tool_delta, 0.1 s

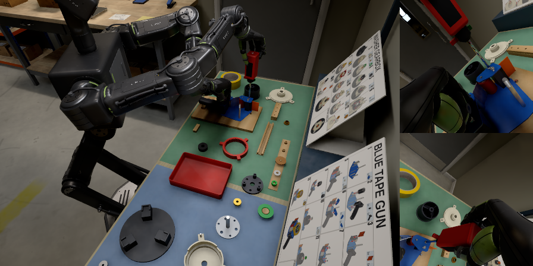R 164 535 948, 15 98 -13, 60 1 80, 36, tips 15 20 124, 22 70 125, 5 71 125, -13 72 122, -27 86 110. L 75 718 942, 25 93 25, -65 35 -67, 0, tips 21 -44 80, 17 -50 125, 6 -43 75, -10 -40 66, -22 -39 60. Base. Camera 799, -5 70 71, 100 7 0

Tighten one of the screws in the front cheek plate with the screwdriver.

R500500505501500502485t513546480i498477492m500486496r500493498l499500500 L499502505499499500500t500500500i500496500m500500500r500500500l500500500 B500500500
